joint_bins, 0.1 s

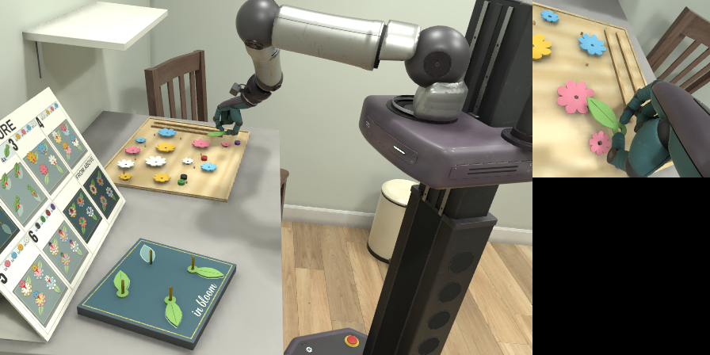R joints 35 89 -56 84 131 50 -84, 309 -542 857, 11 6 -99, 51 -86 0, 6, tips 18 31 107, 18 60 109, 6 45 63, -10 43 56, -22 42 51. Torso joints 830. Base. Camera 660 720 1429, -33 -82 -48, -94 31 11

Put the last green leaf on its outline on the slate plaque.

114 123 133 140 137 114 134 0 128 128 128 128 128 128 128 128 128 128 128 128 128 128 128 128 128 128 128
